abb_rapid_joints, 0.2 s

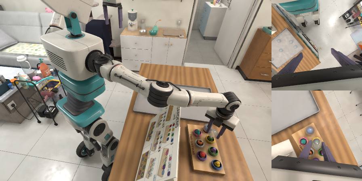R joints 99 94 -112 51 -77 73 -38, 286 -771 99, 14 -1 -99, -11 -99 0, 43. L joints 143 16 -114 73 140 -101 51, 431 89 468, 0 0 -100, 0 100 0, 128. Torso joints 392. Base. Camera -345 -760 781, 60 50 -63, 64 -77 0
T_ROB_R: MoveAbsJ [98.8,93.9,-112.3,51.4,-76.9,72.8,-38.0], vmax, fine, tool0;
T_ROB_R: g_MoveTo 43.1;
T_ROB_L: MoveAbsJ [143.3,15.7,-113.7,72.9,139.8,-100.8,51.0], vmax, fine, tool0;
T_ROB_L: g_MoveTo 128.0;
Set_torso [392.4];
Set_base [0.0,0.0,0.0];

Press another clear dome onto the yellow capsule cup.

T_ROB_R: MoveAbsJ [98.8,94.0,-112.1,51.6,-77.2,73.0,-37.8], vmax, fine, tool0;
T_ROB_R: g_MoveTo 33.7;
Set_base [0.1,0.0,0.0];
